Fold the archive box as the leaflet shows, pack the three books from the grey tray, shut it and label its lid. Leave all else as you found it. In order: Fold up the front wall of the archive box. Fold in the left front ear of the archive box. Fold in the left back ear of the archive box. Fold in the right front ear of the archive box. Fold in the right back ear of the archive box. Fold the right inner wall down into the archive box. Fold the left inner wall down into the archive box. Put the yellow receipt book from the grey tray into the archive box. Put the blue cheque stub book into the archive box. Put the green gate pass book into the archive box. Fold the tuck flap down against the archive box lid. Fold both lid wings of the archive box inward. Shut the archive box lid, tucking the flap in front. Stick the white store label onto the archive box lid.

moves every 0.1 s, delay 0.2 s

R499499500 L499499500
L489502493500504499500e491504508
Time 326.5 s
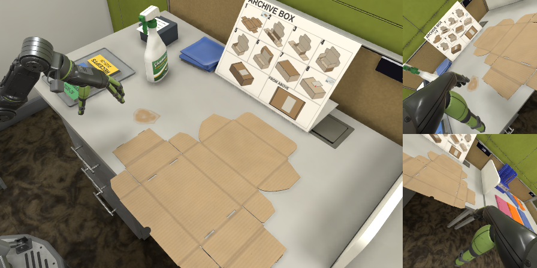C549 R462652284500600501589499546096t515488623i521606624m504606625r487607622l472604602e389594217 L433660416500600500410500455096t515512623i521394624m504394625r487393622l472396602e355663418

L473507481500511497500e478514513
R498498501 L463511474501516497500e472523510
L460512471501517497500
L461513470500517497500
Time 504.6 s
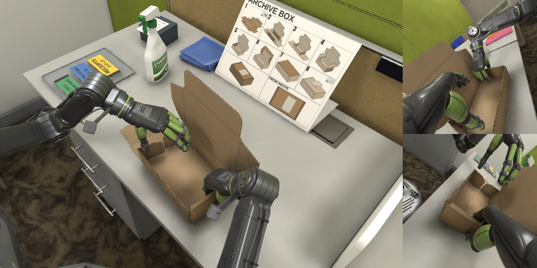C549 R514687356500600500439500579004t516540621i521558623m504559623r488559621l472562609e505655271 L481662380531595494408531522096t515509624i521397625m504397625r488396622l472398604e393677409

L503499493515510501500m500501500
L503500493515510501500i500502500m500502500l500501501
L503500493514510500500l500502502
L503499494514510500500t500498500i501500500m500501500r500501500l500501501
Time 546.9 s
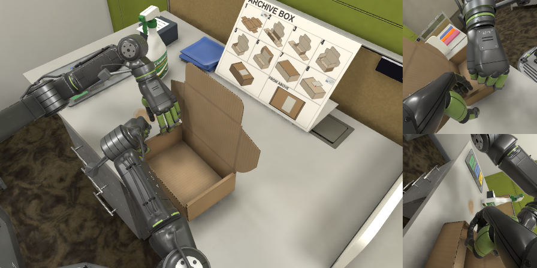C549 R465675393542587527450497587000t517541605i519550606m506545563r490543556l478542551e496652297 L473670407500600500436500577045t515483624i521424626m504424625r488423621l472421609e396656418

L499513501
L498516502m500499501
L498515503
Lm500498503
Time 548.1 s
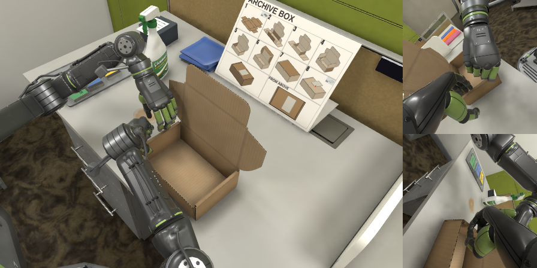C549 R467673390543587525450500587000t517541606i519550607m506545563r490543556l478542551e497650296 L471667410500600499434501575049t515484624i521422626m504420628r488421622l472419609e393656419

R516482479500502501500 L477489513500482500500t500505500i500495500m500496498r500495500l501495500
R519486478501504503500t502512492i502490492m500500502r500499502l500499501 L476493516500482500500
R520488476502506506500t501501497i500501498m500499507r500499504l501497504 L476494516500482500500t500505500i500495500m500495499r500495500l500496499
R521490474502508507500t501494500i499509500m500497509r500498509l500499506e510499472 L475494517500482500500
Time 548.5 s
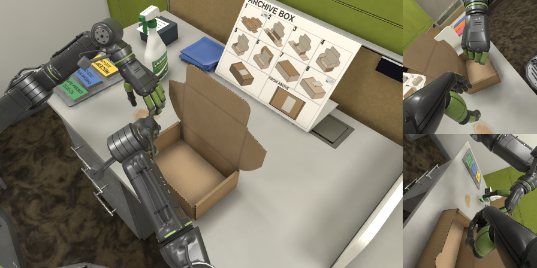C549 R474664382542587524452499588000t517541606i519550607m506545563r490543556l478542551e501646289 L461660416500600500417500556058t515490624i521417626m504416626r488416622l472413609e383652422

R521491474502508507500t500493501i498509501m500499507l501499507 L475495518500483500500t500505500i500496500m500496500r500496500l500496499
R522492475502508507500t500492502i499509502m500500505 L475497523500483501500i500497500
R522494475502508508500t500493501i499507501m500500502r500500502 L476500528500482501500m500498500r500498500
R522493474502508508500t500495500m500501502l500500501 L476503533501482500500
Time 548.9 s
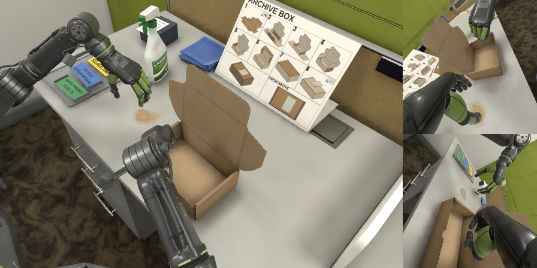C549 R483660371536590523463491592000t518536606i518559607m507543572r490541565l479539558e506646276 L450659424500600500405500532068t515495624i521412626m504411625r488411622l472408608e368651424

R522493474502508507500t500494501i499505500 L476504538501482500500t500502500i500498500m500498500r500498500l500499500
R522493474502508507500t500496500 L476505540500482500500m500499500
R522493474502508507500t499495500i499505499 L477506542500482500500m500499500
R522493474502508507500i500503500 L477506542501482500500m500499500r500499500l500498499
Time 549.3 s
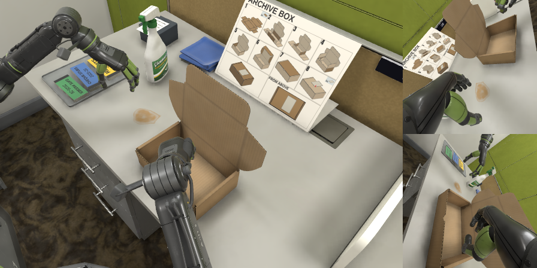C549 R493658360528593522475485596012t518528607i517566608m507544575r490541566l479539559e508648263 L440660440500600500400500504073t515497625i521409626m504409625r488409622l473408608e356649423

R522494474502508507500t499495500i499504500 L477506542501482500500t500501500i500499500r500499500
R522493474502508507500t500497500 L476506542501482500500m500499500r500499500
R522493474502508508500t500496500i500505500 L476506543501482500500t500502500i500499500m500499500r500499500l499497499
R523494474502508508500t500497500i500503500 L477506543500483500500i500499500m500499500r500499500l499496499
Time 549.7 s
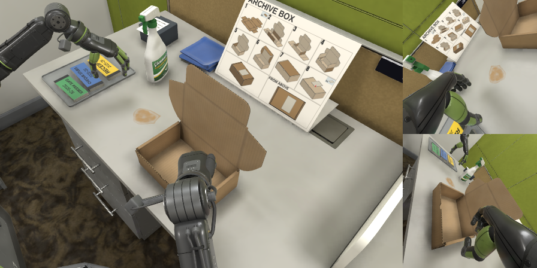C549 R502655349520595522489479597019t517523607i517571608m507544575r490541566l479539559e508649250 L429664459500600499403500477075t515498625i521408626m504408625r488408622l473409608e347647422

R523494474502508507500t499496500i499505500 L477506542500483501500i500498500m500498500r500498500
R522493474502508507500t499496500 L477506542501482501500l500498499
R522493474502508507500t499495502i499505501 L477506542501482500500t500501500
R522493473502508507500 L477506542501482500500
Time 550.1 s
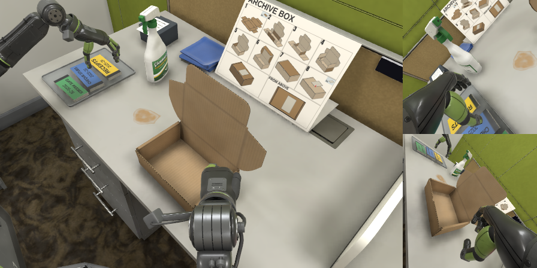C549 R512653338512597523504476597026t516519607i516576608m507544575r490541566l479539559e506649239 L419667479500600499413499451078t515500624i521407626m504407625r488406622l472406607e346646422

R520494476502507507500 L480505538501484500500l500499500
R512496486 L489502521501491500500
L497500505501497501500
R499499498500500500500
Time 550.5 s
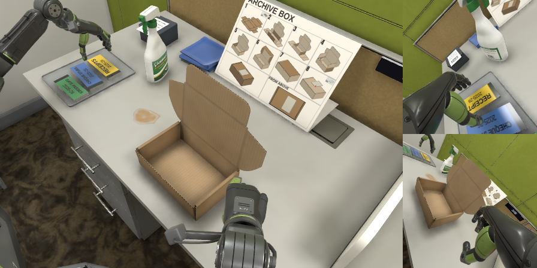C549 R521650328504597525517474595032t516515609i516580609m507544575r490541566l479539559e504648230 L409670496501600499427500431079t514500624i521406626m504406625r488406622l472404607e350646423

hold
L500498499
R500500499
Rt500499501i500501503m500500501
Rt501495508i500507510m499501513r500499505l500499501
Rt502486514i502517515m498512534r499503529l501497516
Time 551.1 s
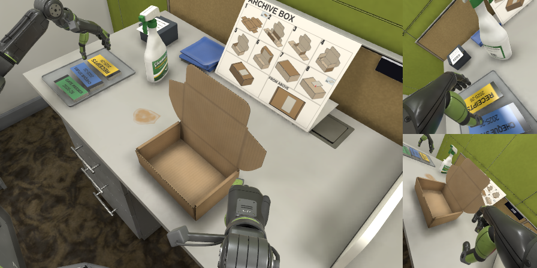C549 R521650328504597525517474595032t516514609i516580609m507544575r490541566l479539559e503648229 L409670497500600499428499431079t514501624i521406626m504406625r488406622l472404607e351646423

Rt499479513i503521511m498542546r497530552l499512540
Rt498480506i505516504m499553534r496562547l493546545
Rt499488500i504507500m500543514r498561523l493562525
Rt500495499m500522501r501531503l495545504
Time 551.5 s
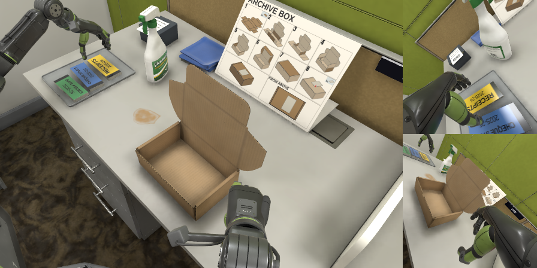C549 R521650328504597525517474595063t517500623i517599624m504558612r489545599l480537580e503648229 L409670497500600500428499431079t514501624i521406626m504406625r488406622l472404607e351646423

Rm500512500r501513498l499524493
Rm500507500 Lm500501500r500501500
Rl500506497 L502507501t501496500i500501500r500503500l500503501
Rl500502499 L506520505501500499500t501486501i500506501m500504500r500505500l500505502e503504501
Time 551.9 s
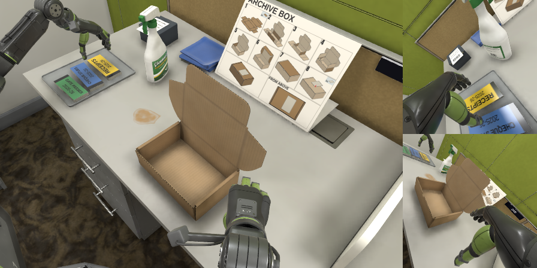C549 R521650328504597525517474595096t515488623i521606624m504603625r488603623l472599605e503648229 L409670497500600499428499431079t514501624i521406626m504406625r488406622l472404607e351646423

L507526506t500496500i500504500m500505500l500502501
L505524505t500499500l500502501
L504521503i500501499r500501500
L502518502t500496500m500501500
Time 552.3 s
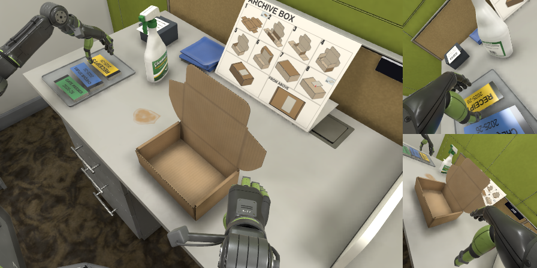C549 R521650328504597525517474595096t515488623i521606624m504606626r487607622l472604602e503648229 L411678499500600500428500431067t515492625i521411626m504410625r488410622l472408608e352648423

L501516500t500488499i500504500m500503499
L500515499t500501500i500501500m501500500
L500510499i500499500m500499500
Lt500507500
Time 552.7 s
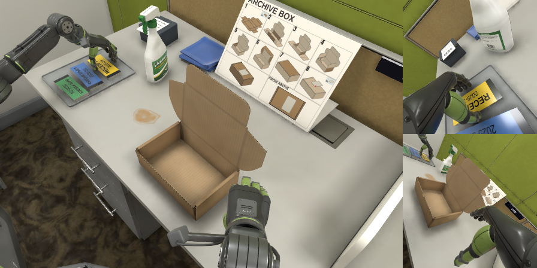C549 R521650328504597525517474595096t515488623i521606624m504606626r487607622l472604602e503648229 L413687500500600500428500431062t515489625i521412625m504413625r488411622l473409609e353651423

Lt500505499i500499500
Lt500505499
Lt500501500i500501500m500501501r500501500l500501500
Lt500495500i500502500r500502500l500502501
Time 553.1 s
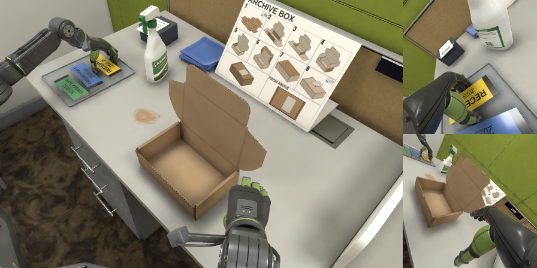C549 R521650328504597525517474595096t515488623i521606624m504606626r487607622l472604602e503648229 L413689500501600500428501431067t515493624i521412625m504412625r488411622l473409609e353652422

L499500499t500490500i500504500m500502500r500502500
Lt501485500i500507500m500504500r500506500l500506500
Lt502475497i500514499m500509499r500507500l500507500
L499500499t502469493i499517498m500511498r500507500l500506500
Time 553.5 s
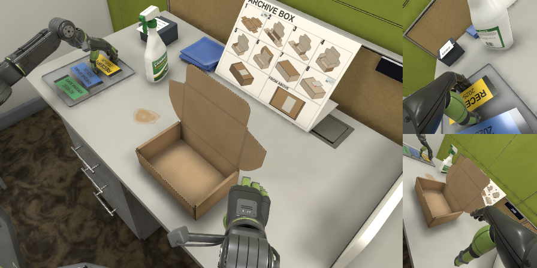C549 R521650328504597525517474595096t515488623i521606624m504606626r487607622l472604602e503648229 L413689500501600501428501431063t515491624i521414625m504412625r488413622l473411609e353652422

Li499517498m500509499
L499496499t502470493i499520498m500510499l500504500
L498483498
L498468497t501470493
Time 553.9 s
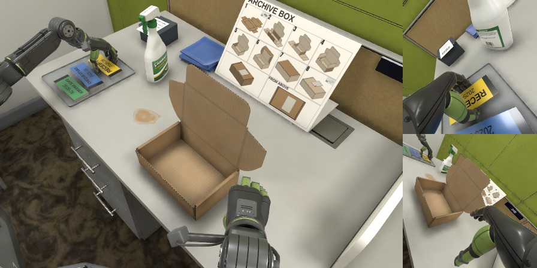C549 R521650328504597525517474595096t515488623i521606624m504606626r487607622l472604602e503648229 L413689500501600500428501431052t516484624i521417625m504417625r487417622l473418609e353652422

L499460495t501470492r500504499
L502458492
L506463485
R500499499 L511469477
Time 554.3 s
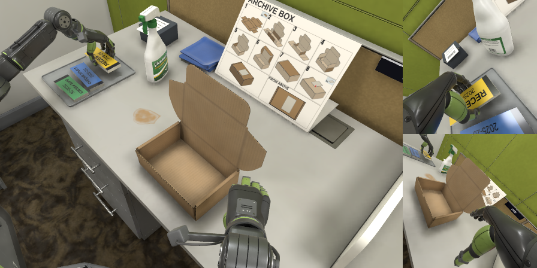C549 R521650328504597525517474595096t515488623i521606624m504606626r487607622l472604602e503648229 L412679499501600500428501431052t516485624i521417626m503417625r487418622l473422609e353649423

L516478467
L520486458
L523492453
L523494452e491498498
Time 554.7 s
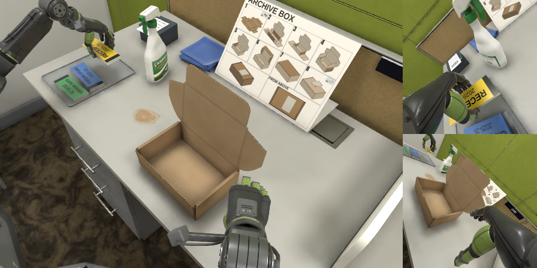C549 R521650328504597525517474595096t515488623i521606624m504606626r487607622l472604602e503648229 L417666490500600501428501431052t516484624i520417626m503417625r487418621l473422609e351646423

Re500497498 L524494451500501500500t500470492i500519497r501504500
L524494450
L525495450
L524495451
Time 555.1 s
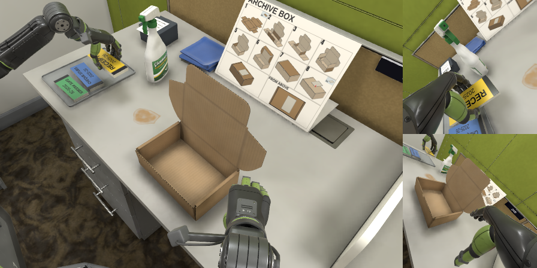C549 R521650328504597525517474595096t515488623i521606624m504606626r487607622l472604602e503648229 L427663469500600501428501431052t516484624i521417626m503417625r487418621l473422609e347646422

L524494451
L524494451
L524494451
L524494451
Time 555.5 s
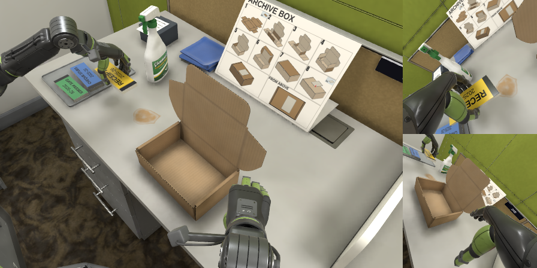C549 R521650328504597525517474595096t515488623i521606624m504606626r487607622l472604602e503647228 L438661448500600501427501431052t515485624i521418625m503418625r488418622l473422609e353648423

L525494451e535503502
L526495452e539500500
L528496454e538492500
L531498456e538483499
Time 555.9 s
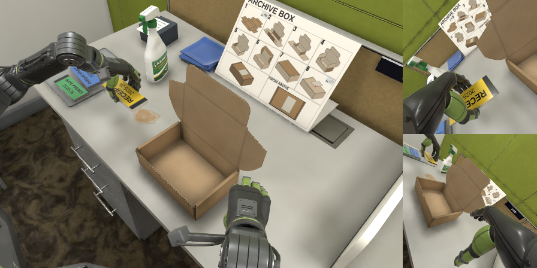C549 R521650328504597525517474595096t515488623i521606624m504606626r487607622l472604602e503647228 L449660426500600501427500431052t515485624i521418625m503418625r488418622l473422609e367650424

L534499459e540480496
L536500462e539481494
L538502464e542485489
L540503464500501499500e545490484
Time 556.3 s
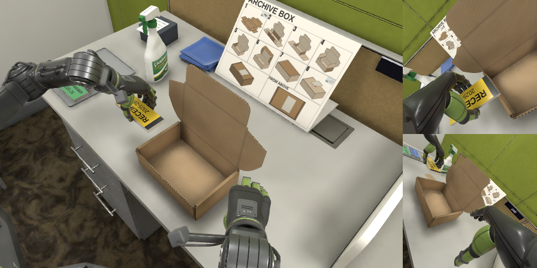C549 R521650328504597525517474595096t515488623i521606624m504606626r487607622l472604602e503647228 L463659407499600501427500431052t515485624i521418625m503418625r488418622l473422609e385644423

L540501463e544486481
L539502464e541488479
L539501464e543493473
L535502468e538496473
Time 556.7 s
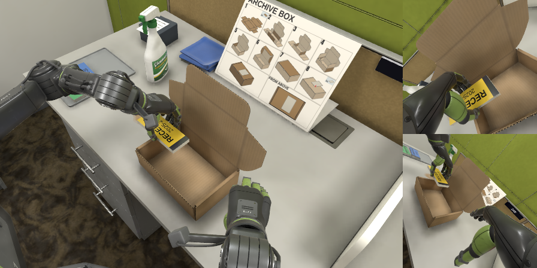C549 R522651328504597525517474595096t515488623i521606624m504606626r487607622l472604602e503648228 L481661391499600501427500432052t515485624i521418625m503418625r488418622l473422609e405638417

L520500481
L505499495
hold
hold
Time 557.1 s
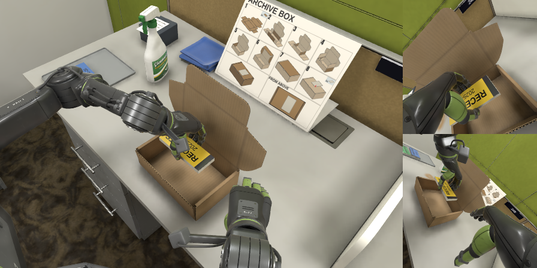C549 R522651327504597525517474595096t515488623i521606624m504606626r487607622l472604602e503648228 L496662378499600501427500432052t515485624i521418625m503418625r488418622l473422609e420635407

hold
hold
L498499500
L496498500
